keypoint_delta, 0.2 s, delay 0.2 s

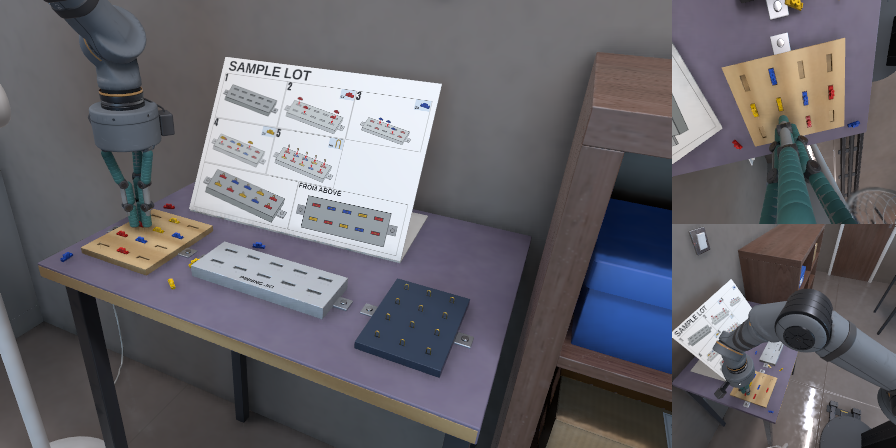R -322 414 786, 0 100 0, 8 0 -100, 8. Base. Camera 441, 2 46 89, 100 -4 0

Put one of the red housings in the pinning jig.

R500496500500500495500500504 B500500500
